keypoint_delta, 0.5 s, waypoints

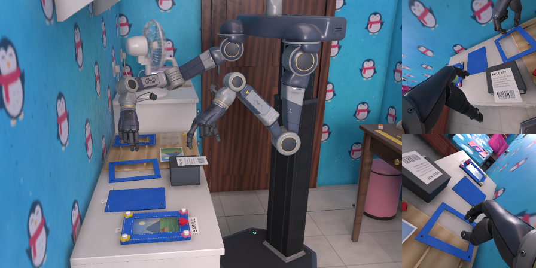R -265 523 1374, -2 100 9, 18 10 -98, 28, tips 15 25 125, 24 69 126, 7 67 126, -10 40 65, -21 39 59. L 9 462 1251, 0 100 0, 87 0 50, 96, tips 15 12 123, 23 -106 124, 6 -106 125, -10 -41 66, -22 -39 60. Base. Camera 640, 0 33 94, 100 0 0

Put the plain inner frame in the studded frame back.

R480557555496496515501502505t500498500i500502500m499504500r500500501l500500501 L500500500500500501500500501t500500500i499500500m500500500r500500500l501500500 B500500500
